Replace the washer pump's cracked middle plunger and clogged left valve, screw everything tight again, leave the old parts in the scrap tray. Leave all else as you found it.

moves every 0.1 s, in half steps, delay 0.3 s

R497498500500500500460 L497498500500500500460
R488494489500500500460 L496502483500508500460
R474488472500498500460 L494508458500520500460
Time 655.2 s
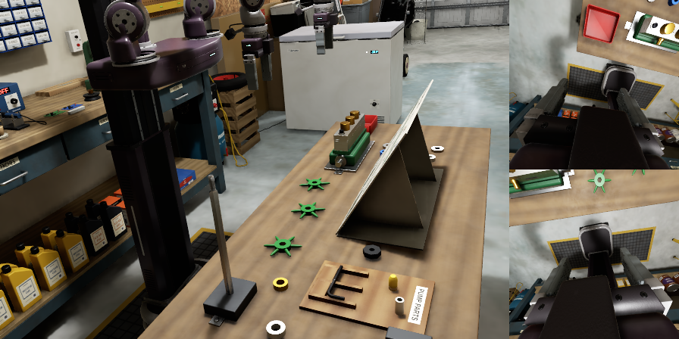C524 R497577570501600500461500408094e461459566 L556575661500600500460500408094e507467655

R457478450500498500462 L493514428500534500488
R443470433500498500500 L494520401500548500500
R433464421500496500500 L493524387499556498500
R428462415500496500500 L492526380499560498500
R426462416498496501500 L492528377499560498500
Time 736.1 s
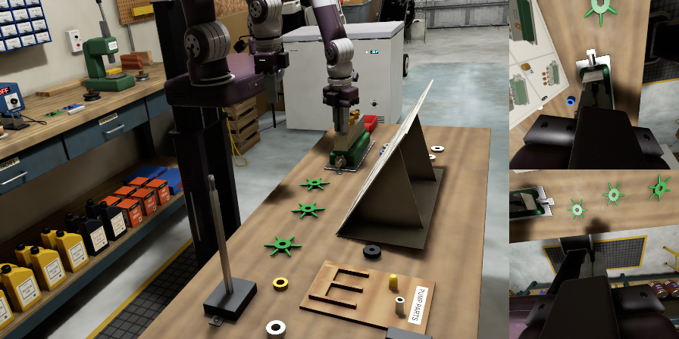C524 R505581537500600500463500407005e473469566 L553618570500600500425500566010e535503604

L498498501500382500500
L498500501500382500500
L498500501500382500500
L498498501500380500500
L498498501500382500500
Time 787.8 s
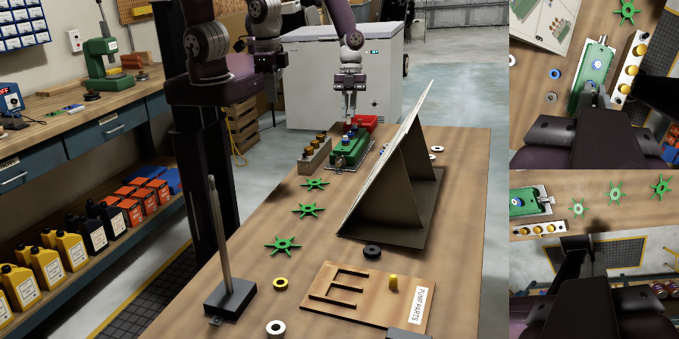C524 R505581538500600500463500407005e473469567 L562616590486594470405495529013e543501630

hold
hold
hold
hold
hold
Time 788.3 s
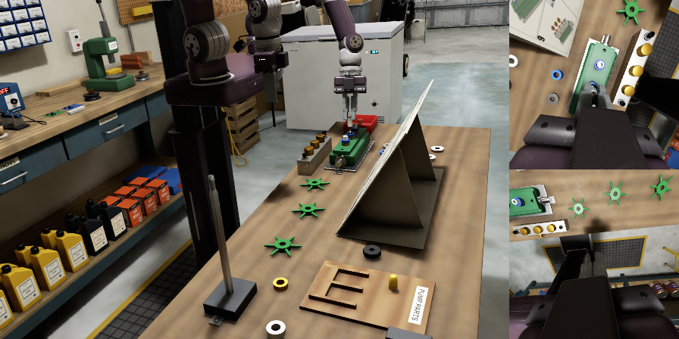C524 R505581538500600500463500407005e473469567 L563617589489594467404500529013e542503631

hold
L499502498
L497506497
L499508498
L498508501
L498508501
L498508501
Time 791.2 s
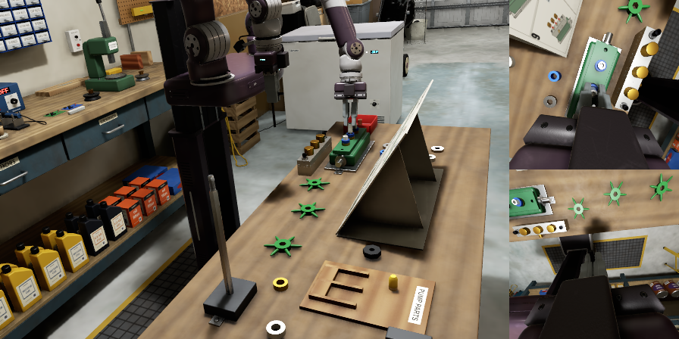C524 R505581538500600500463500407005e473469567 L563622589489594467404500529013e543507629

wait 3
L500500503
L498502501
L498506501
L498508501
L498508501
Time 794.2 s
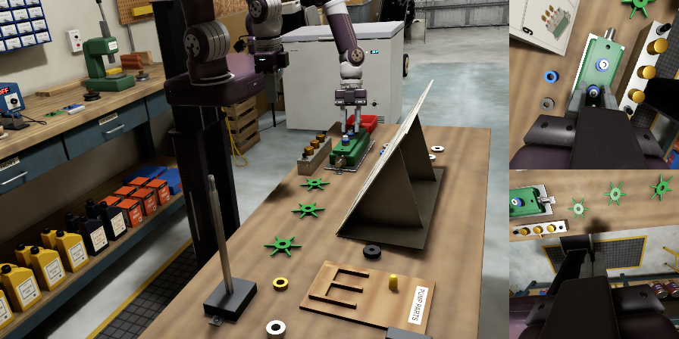C524 R505581538500600500463500407005e473469567 L563627589489594467404499529030e544511628

L477478503532440526500
L467488501538416528500
L463494499541402521500
L460496499536396512500
L460498499532394505500
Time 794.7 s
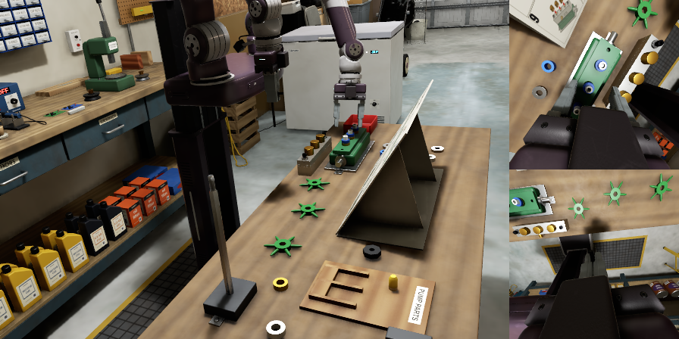C524 R505581539500600500463500407005e473469567 L560622589487596475401488505062e545505624

L462500498527394498500
L463500496523394494500
L463500496516394492500
L463502496510392490500
L462502495508390491500
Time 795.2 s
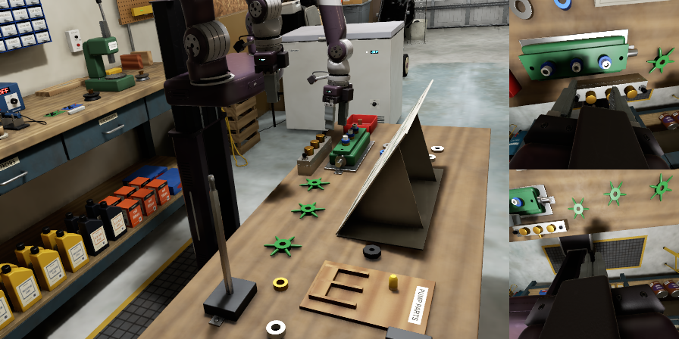C524 R505581538500600500463500407005e473469567 L551622588491599495442491419062e541499612

L461502496507390496500
L461504496504390499500
L463508496503394497500
L471510496500410497500
L482512497496436498500
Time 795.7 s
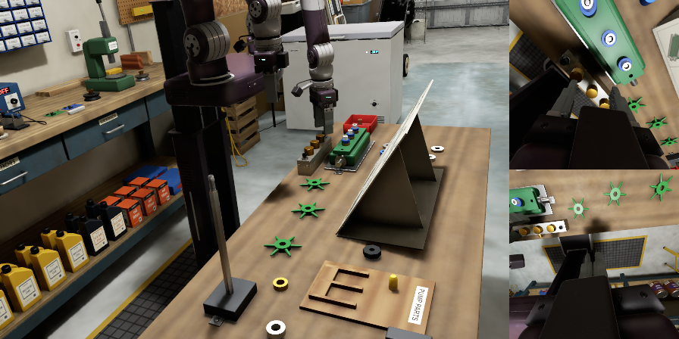C524 R505581538500600500463500407005e473469567 L541622587500600503536503407062e531498605

L490508498493462498500
L497504500493478498500
L498502501496490498500
L500500503
hold
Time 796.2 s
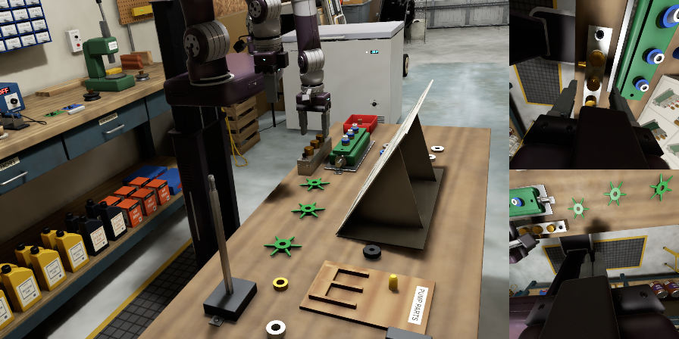C524 R505581538500600500463500407005e473469567 L534625585500600501588501453062e527500602

hold
hold
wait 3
L496522498
L495544494
L496548495
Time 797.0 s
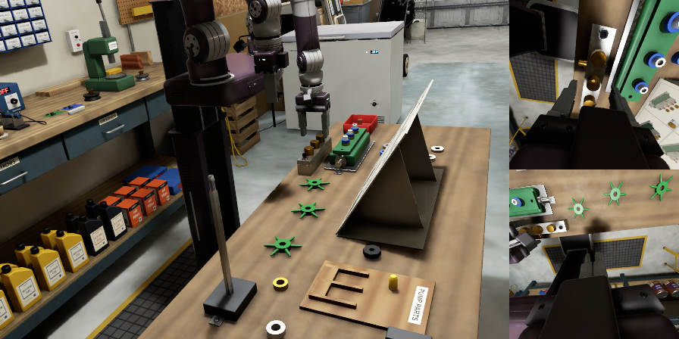C524 R505581538500600500463500407005e473469567 L534626585501600500590499457062e527500602

L497540500
L498536501
L500530503
L500524503
L500516503
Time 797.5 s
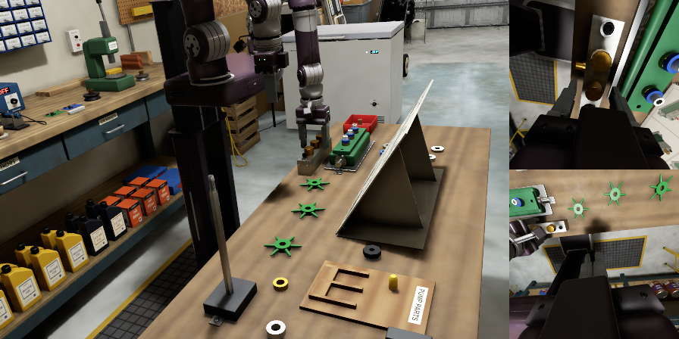C524 R505581538500600500463500407005e473469567 L534636584500600500590500457062e528509598

L498508501
hold
hold
L500498503500500500460
L500498503500500500460
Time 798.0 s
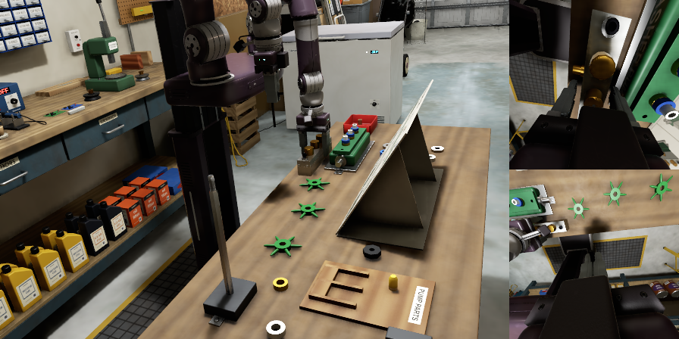C524 R505581538500600500463500407005e473469567 L534641584500600500590500457062e529515596

L500498503500500500460
L498498501500500500490
L498498501500500500490
L498498501500500500490
hold
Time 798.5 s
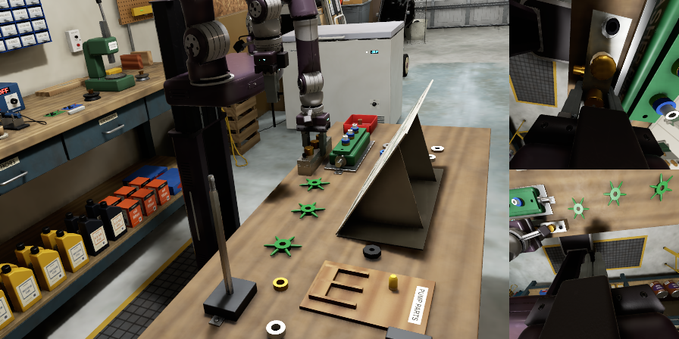C524 R505581538500600500463500407005e473469567 L534641584500600500590500457042e529515596

hold
hold
hold
hold
L501480502
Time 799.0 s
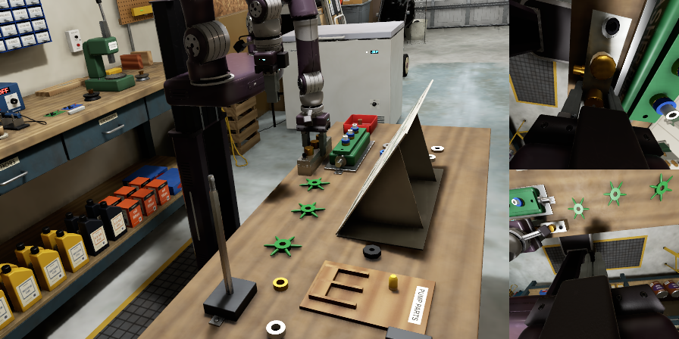C524 R505581538500600500463500407005e473469567 L534641584500600500590500456042e529515596

L501458502
L500428500
L500400503
L508386504
L523390507
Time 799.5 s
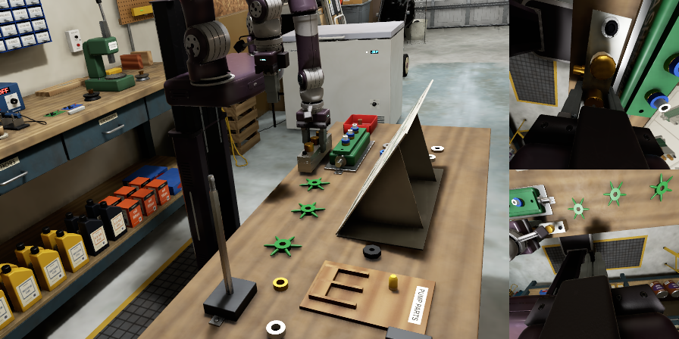C524 R505581538500600500463500407005e473469567 L534636584500600500590500457042e529512597

L560426513
L594462517
L606484519
L599492520
L574500517
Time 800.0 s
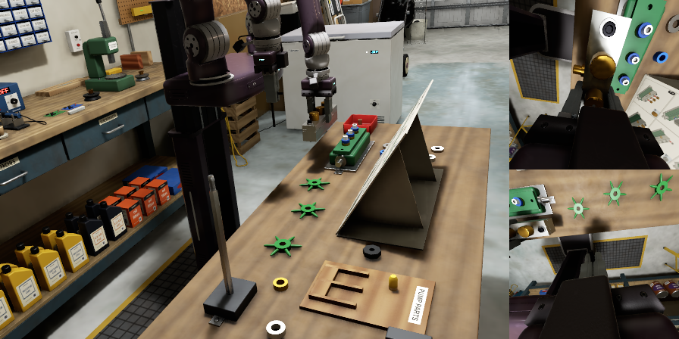C524 R505581538500600500463500407005e473469567 L542614586500600500590500456042e528492609

L547506510
L525506505
L510504502
L503498500
hold
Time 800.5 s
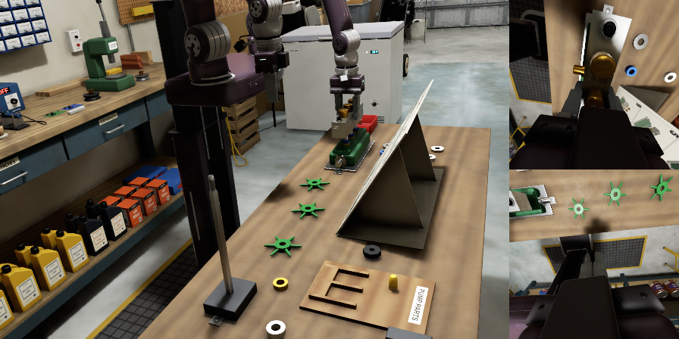C524 R505581538500600500463500407005e473469567 L562616590500600500590500456042e542495614

hold
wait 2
L498492501
L498496501
L498500501
L498502501
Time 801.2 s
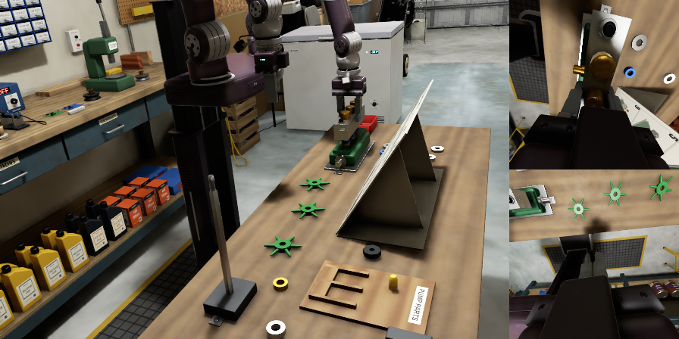C524 R505581538500600500463500407005e473469567 L563618590500600500590500457042e543497614

L498502501
L498500501
L498500501
L500500503
L498502504
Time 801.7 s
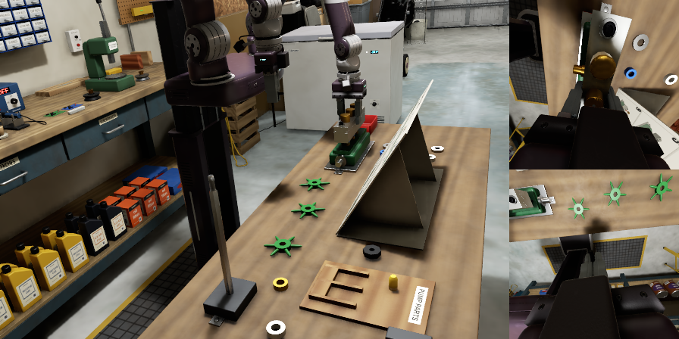C524 R505581538500600500463500407005e473469567 L563620590500600500590500457042e544499613

L497502503
L498490501
hold
hold
hold
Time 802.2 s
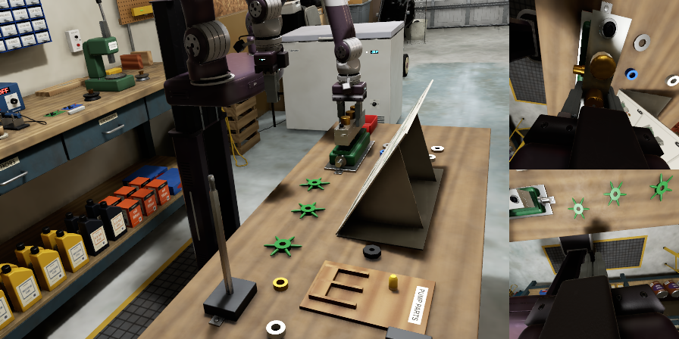C524 R505581538500600500463500407005e473469567 L563622590500600500590500457042e544500612

hold
hold
L499492506
L498494507498500501500
hold
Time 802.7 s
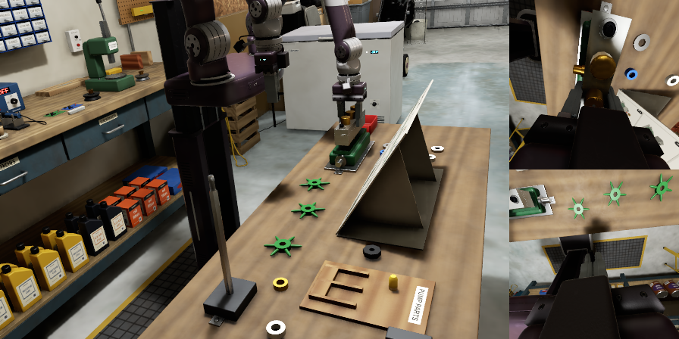C524 R505581538500600500463500407005e473469567 L563622589500600500590500457042e544500612

L494494505
L494494502
L494494499
L496494498
L497494497
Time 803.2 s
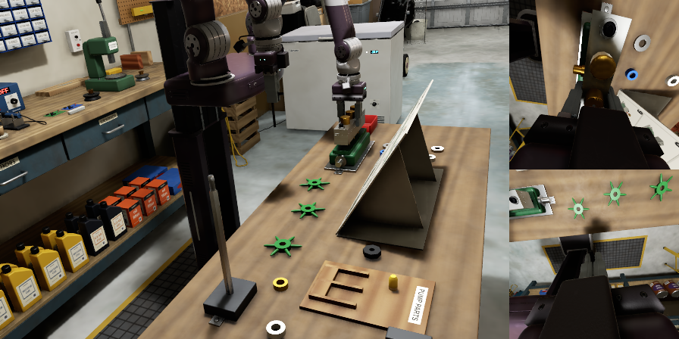C524 R505581538500600500463500407005e473469567 L563622590500600500590500456042e544500612

L500494497
L502494499
L503494500
L503494503
hold
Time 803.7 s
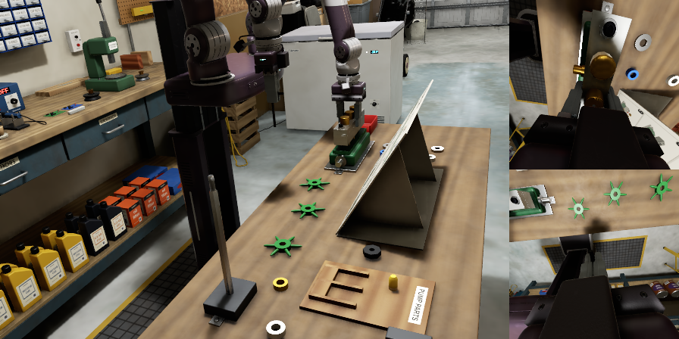C524 R505581538500600500463500407005e473469567 L563622590500600500590500457042e544500612

L501494504
hold
hold
hold
L495494504
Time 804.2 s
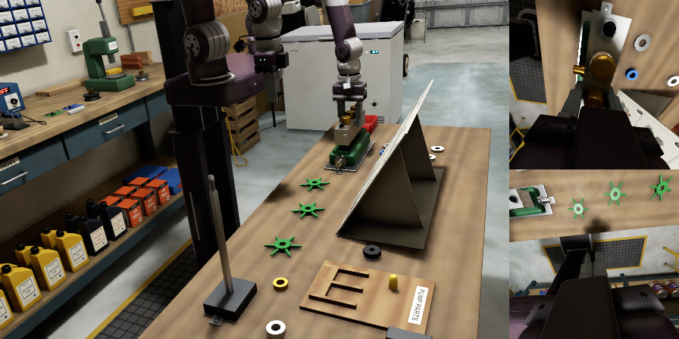C524 R505581538500600500463500407005e473469567 L563622590500600500590500457042e545500612

L492494506
L491494505
L493494501
L496494495
L499494496
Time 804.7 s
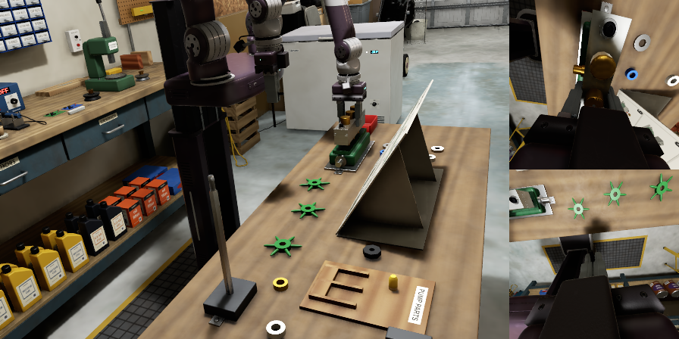C524 R505581538500600500463500407005e473469567 L563622590500600500590500456042e544500612

L502494496
L504494499
L507494502
L505494506
L500494510
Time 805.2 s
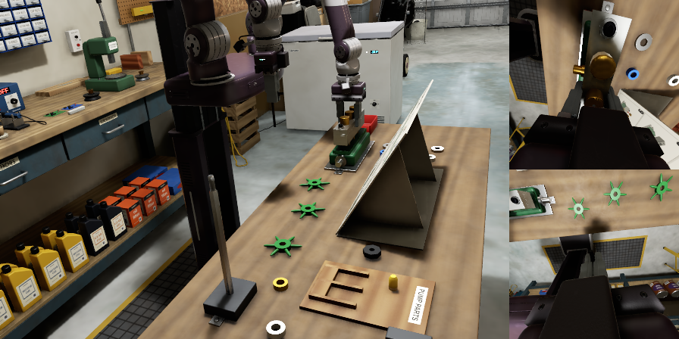C524 R505581538500600500463500407005e473469567 L563622590500600500590500457042e544500612

L496492508
hold
hold
L496492501
L494492499
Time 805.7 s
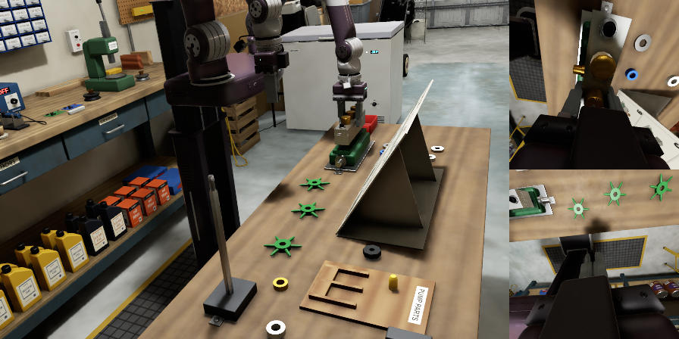C524 R505581538500600500463500407005e473469567 L563622590499600499590500457042e545500613

L496492498
L499492498
L502492499
L501490502
L501490504
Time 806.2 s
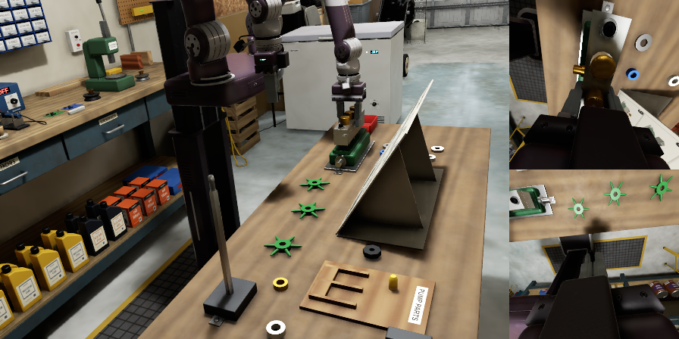C524 R505581538500600500463500407005e473469567 L563622590500600500590500457042e544500612

L499490506
hold
L497490505
L495490504
hold
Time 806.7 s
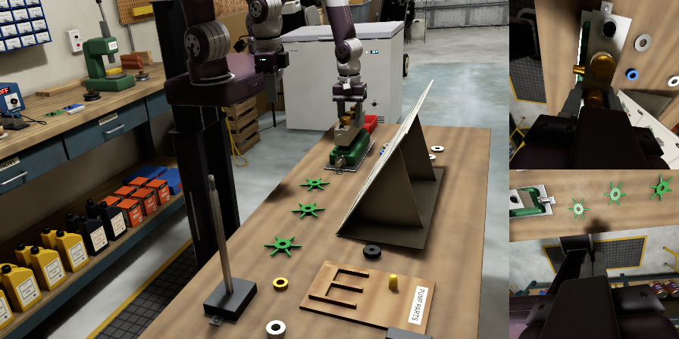C524 R505581538500600500463500407005e473469567 L563622590500600500590500456042e545501612

L496490501
hold
hold
hold
hold
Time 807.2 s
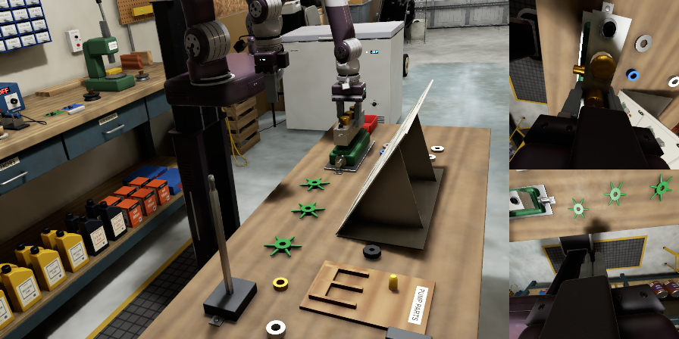C524 R505581538500600500463500407005e473469567 L563622590500600500590500457042e544500612

L498492501
L500498500
L500502500
L501502502
L500500503
L498500501
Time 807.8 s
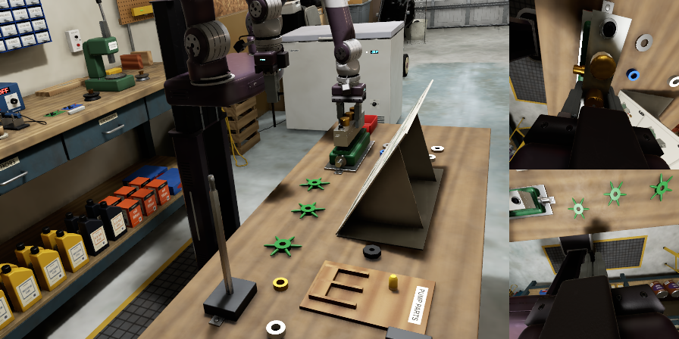C524 R505581538500600500463500407005e473469567 L563623590500600500590500456042e545501612

L498500501
L498500501
L498498501
L498488501
hold
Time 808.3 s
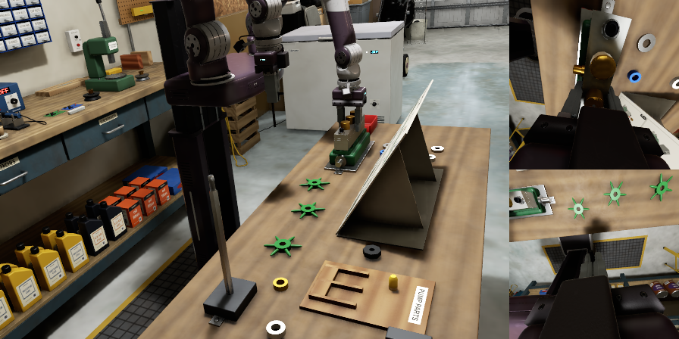C524 R505581538500600500463500407005e473469567 L563626590500600500590500457042e546503611

hold
hold
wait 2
L497498503500500500520
hold
hold
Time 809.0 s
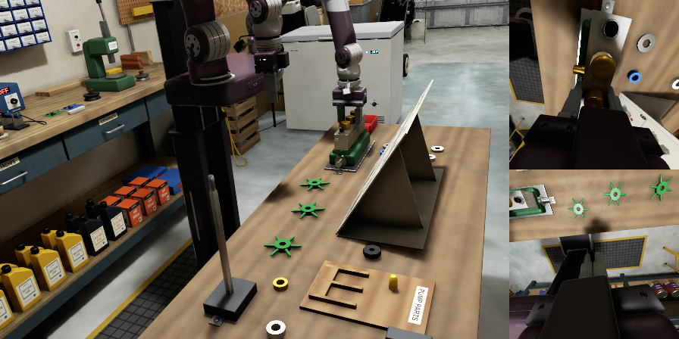C524 R505581538500600500463500407005e473469567 L563626590500600500590500456042e546503611

hold
L500494503
L500476503
L497460503
L497454503
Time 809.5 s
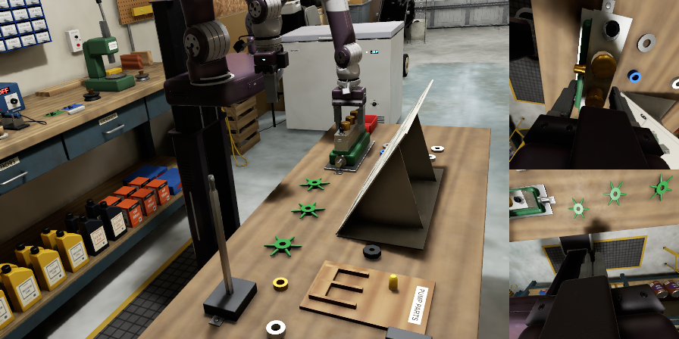C524 R505581538500600500463500407005e473469567 L563626590500600500590500456062e546503611

L496454498500496500500
L493456488500490500500
L482464468501480502462
L468478438501468502500
L461490424502462499500
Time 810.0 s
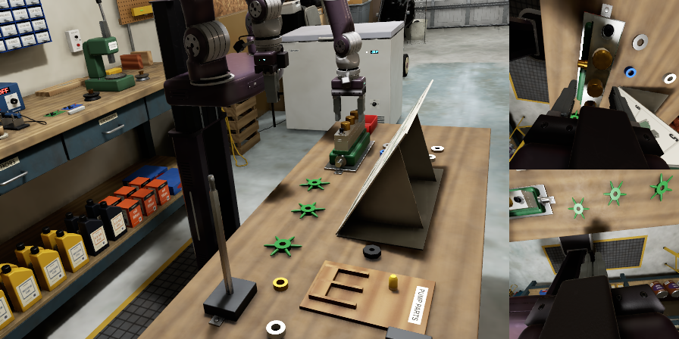C524 R505581538500600500463500407005e473469567 L563616590500600499591500458062e543496614

L465496428502464499500
L471498446500472500500
L483498470497484500500
L491498486497492500500
hold
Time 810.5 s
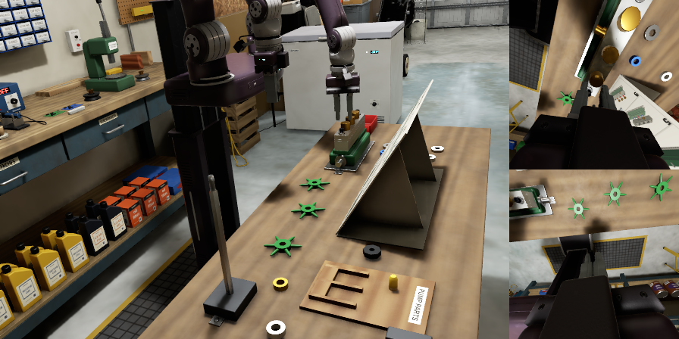C524 R505581538500600500463500407005e473469567 L555611574500600501599500484024e535496608

hold
hold
L498498501
hold
hold
hold
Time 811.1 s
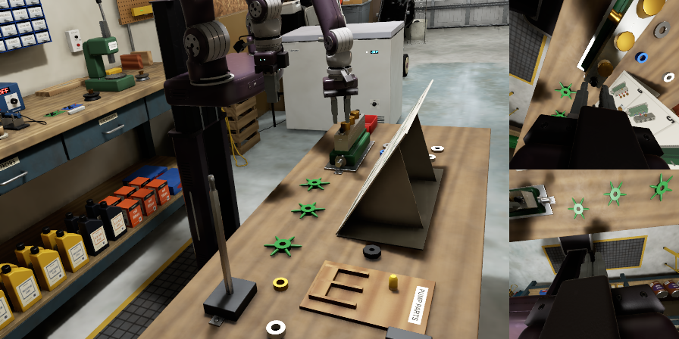C524 R505581538500600500463500407005e473469567 L553611570500600500600500492024e533497606

L498508501500500500493
L498520501
L498524501
L498520501
L498516501
L498510501
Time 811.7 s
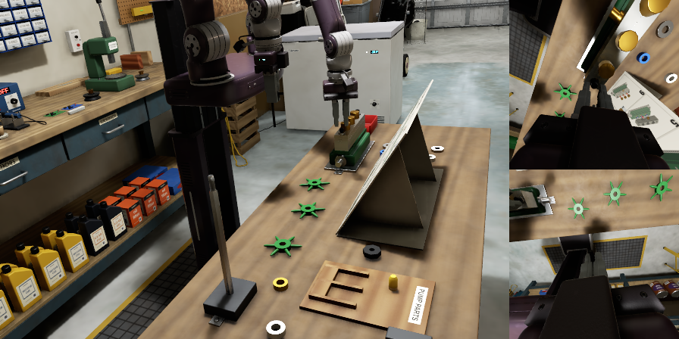C524 R505581538500600500463500407005e473469567 L553614569500600501600500492017e534499605

hold
L499500506500500500483
hold
hold
hold
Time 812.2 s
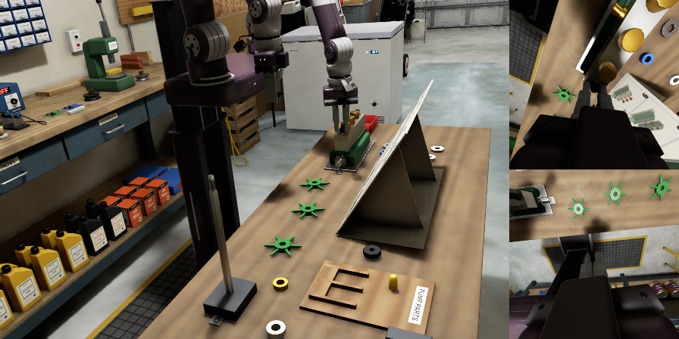C524 R505581538500600500463500407005e473469567 L553618569500600500600500492017e534502603

L498500504500502500500
L498500504500514500500
L498500504500532500500
L498500504500566500500
L498500504500600500500
L500500503500616500500
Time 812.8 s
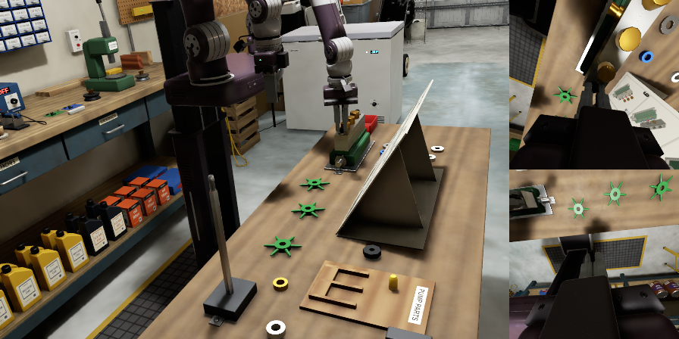C524 R505581538500600500463500407005e473469567 L553618569500600500599500484010e535502603

L500500503500618500500
L500500503500620500500
L500500503500620500500
L500500503500620500500
L501500502500618500500
